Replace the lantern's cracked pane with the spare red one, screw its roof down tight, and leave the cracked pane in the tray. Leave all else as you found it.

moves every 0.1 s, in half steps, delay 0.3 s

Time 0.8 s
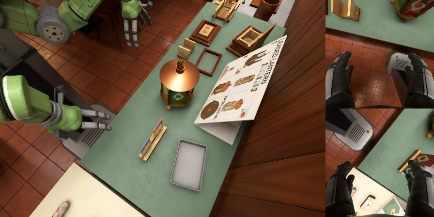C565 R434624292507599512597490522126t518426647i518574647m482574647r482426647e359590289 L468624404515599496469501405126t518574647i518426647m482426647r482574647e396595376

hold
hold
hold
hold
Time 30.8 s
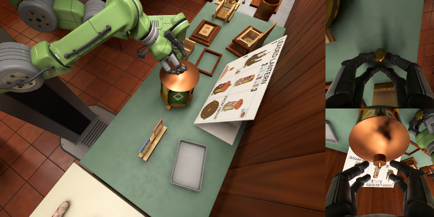C565 R514615349564577502497500600044t518470647i518530647m482530647r482470647e405579316 L512672395500600500426500568024t518521646i518481647m482494647r482508646e437594383

Rt500505500i500495500m500495500r500505500 L498440498t500510501m500479501r500518501
R494496499502502500500t500505500i500495500m500495500r500505500 L496444499t500505500i500495500
R496496499500502500500t500505500i500499500m500495500r500505500 L496466499t500500501m500491500
R498498500498498498500t500499500m500494500r500506500 Lt500497500r500503500
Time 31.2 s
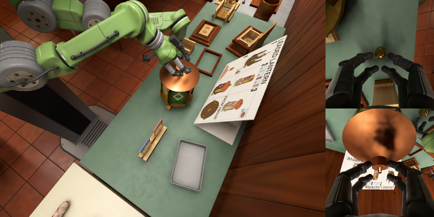C565 R517618349564577502497500600032t518476647i518524647m482524647r482476647e406579316 L512666395500600500426500567041t518530646i518473646m482484646r482519646e436592382

R498498500500498498500t500499500m500494500r500506500 L498498500
R498498498502502500500m500494500r500506500 Lt500498500
Rm500494500r500506500
R496498499498498500500m500494500r500506500
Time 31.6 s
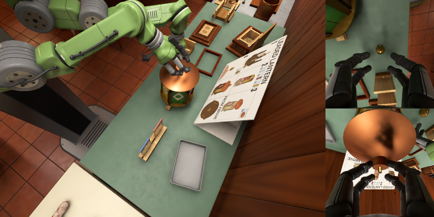C565 R517617349565576502496501600031t518478647i518524647m482518647r482482647e406579316 L512660395500600500426500567045t518531646i518470646m482471647r482528647e436590382

R496498499500498500500m500494500r500506500
R496498499502502500500m500494500r500506500
Rm500494499r500506499
R496498499500500500500t500514495i500481493m500484491r500516491
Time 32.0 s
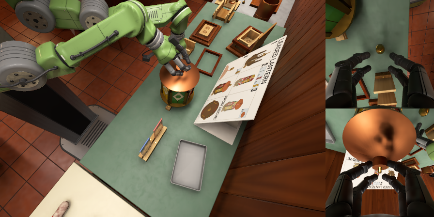C565 R516617349564576502496501600031t518477647i518524647m482511647r482489647e406579316 L512660395499600500426500567043t518529646i518470646m482471647r482529647e436590382

Rt500526489i500464483m500469479r500531479
Rt500534482i500454472m500460467r500540467
Rm500461469r500539469
Ri500455472
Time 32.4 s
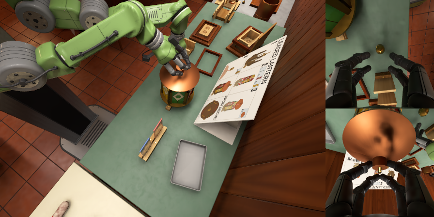C565 R516618349564576502497500600027t518479646i518522646m482505646r482495646e406579316 L512660395499600500426500567043t518529646i518470646m482471647r482529647e436590382

hold
hold
R496494499
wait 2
R496470499e504480501 Lt500495500i500505500m500506500r500494500
R496448499 Lt500489500i500510500m500511500r500489500
R494436499 Lt500488500i500511500m500512500r500488500
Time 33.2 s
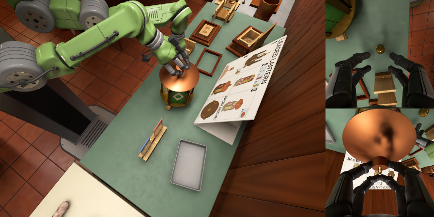C565 R516618349564577502497500600025t518480646i518521646m482505645r482495645e406579316 L512660395499600500426500567043t518529646i518470646m482471647r482529647e436590382

R492442500 L493496497502502498500t500495500i500510500m500505500r500495500
R496436501 L486480492506522497500t500496500i500504500m500504500r500496500
R491440496 L473464487509546496500t500499500i500501500
R470454471506500501500 L460450481515568495500t500493497i500508497m500511496r500489496
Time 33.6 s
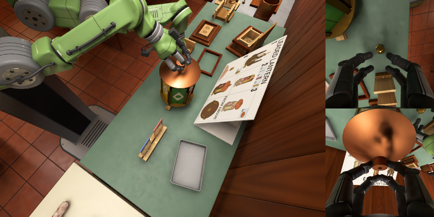C565 R516608349565576502497500600025t518480646i518521646m482505645r482495645e406575316 L512660395499600500426500567023t518518646i518480646m482481647r482519647e436589382

R447468445513502502500 L453440476520582496500t500499500i500501500m500501500r500499500
R428486422517504503500 L450436473524590500500t500495499i500507498m500507498r500493498
R422494411519504505500 L454436470527592503500t500491497i500513495m500513495r500487495e443502480
R420500409521504504500e438544438 L462442469528590507500t500502501i500498501m500497501r500503501e454520482
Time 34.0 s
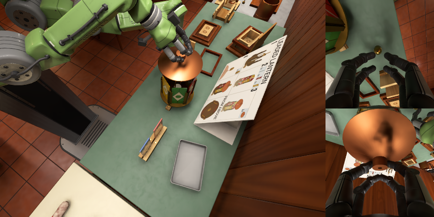C565 R513598345564576504497497600025t518480646i518521646m482505645r482495645e403576312 L507652392505600508456495590013t518514645i518486645m482487645r482513645e424589378

R420500411519504505500e463516464 L467448467530588509500i500494503e463526485
R420500411517504505500e435530445 L473452466531588513500
R418502412513506504500 L477458464534586516500
R416500410509508504500 L482458461536586518500
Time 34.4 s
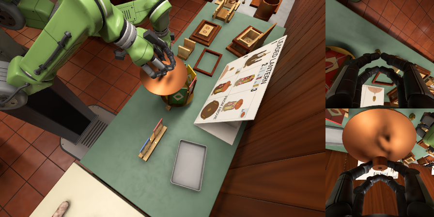C565 R496596327563576513500482598025t518480646i518521646m482505645r482495645e390586300 L498639386514597521521476595005t518511645i518491644m482491644r482509644e412591374

R416502412505510507500 L484464458536584520500
R418500412501512506500 L490464455537582522500
R418500412497512505500 L494468454539580525500
R419500413493514505500 L497472454542578529500
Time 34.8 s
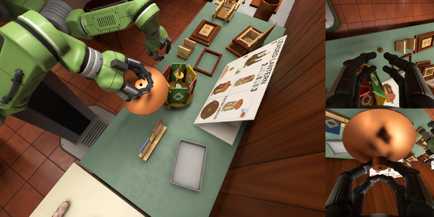C565 R479597309562576517505474596025t518480646i518521646m482505645r482495645e375592291 L494630379521592534575462555016t518516647i518484647m482485646r482515646e406586372

R419500413491516506500 L501474453542576531500
R419500413489516504500 L509478450543574533500
R417502414486516503500 L515482448542568531500
R417502414484518503500 L520494456528548521500
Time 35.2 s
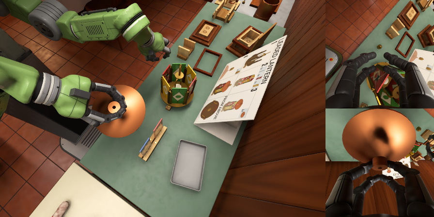C565 R462596291562578510515477596025t518480646i518521646m482505645r482495645e361595287 L494623369528584546596472492016t518516647i518484647m482485646r482516646e406585369

R419500413482518503500 L524504467514524512500
R419500417480518502500 L521506482507510505500
R424502423480518500500 L513504492502506502500
R437502436482516499500 L504502497
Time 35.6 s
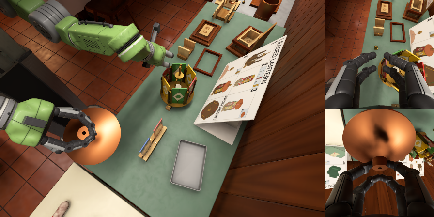C565 R445597272561579495526486595025t518480646i518521646m482505645r482495645e347596287 L498621360534577554586498450016t518516647i518484647m482485646r482516646e411584363

R450500452486512501500e483524509 Le511554492
R471500475492508501500e500524502 L498498500500500500500
R490500490
hold
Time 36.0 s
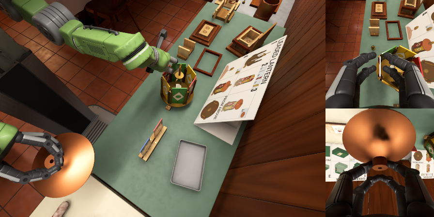C565 R431597257560577478537498593025t518480646i518521646m482505645r482495645e338599291 L500622357534576555584500447016t518516647i518484647m482485646r482516646e413584362

hold
R496498503
hold
R496500503
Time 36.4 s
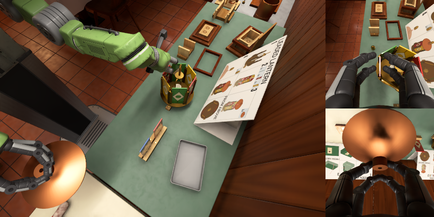C565 R429597254559576475539500592025t518480646i518521646m482505645r482495645e338601290 L501622357534576555584501446016t518516647i518484647m482485646r482516646e413584362

R497500505
hold
L498498502
R498498500
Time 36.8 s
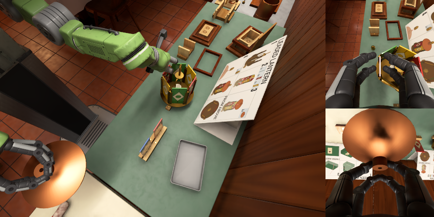C565 R429597254559576475539500592025t518480646i518521646m482505645r482495645e338601291 L500622357534576555584500446016t518516647i518484647m482485646r482516646e413584362

hold
L498508500
Re502498500 L500524498500498500500e504522497
L500538498
